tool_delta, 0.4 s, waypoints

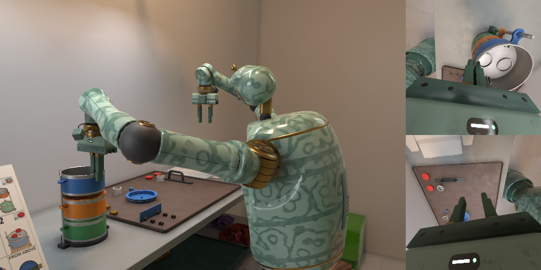R 12 154 1563, 1 100 0, 94 -1 -34, 36. L -300 263 968, -1 100 -2, -87 0 49, 3. Base. Camera 462, 0 14 99, 100 -1 0

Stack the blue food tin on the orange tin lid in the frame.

R500500500 L500500509499499500497 B500501500
